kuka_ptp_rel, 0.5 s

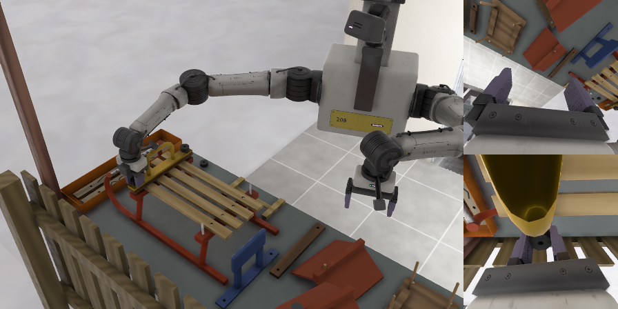R joints 89 77 -99 62 -86 81 -3, 455 -710 202, 0 0 -100, 22 97 0, 32. L joints 110 16 -94 70 108 -98 54, 599 63 436, 0 0 -100, 0 -100 0, 94. Torso joints 334. Base. Camera 1547 21 1298, -75 -26 -62, -31 95 -2

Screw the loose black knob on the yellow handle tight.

R: PTP_REL {A1 0.97, A2 -0.04, A3 -1.41, A4 0.20, A5 0.01, A6 -0.23, A7 60.30}
R: GRIP(23.3)
L: PTP_REL {A1 -0.01, A2 0.03, A3 -0.01, A4 0.07, A5 0.00, A6 0.02, A7 0.03}
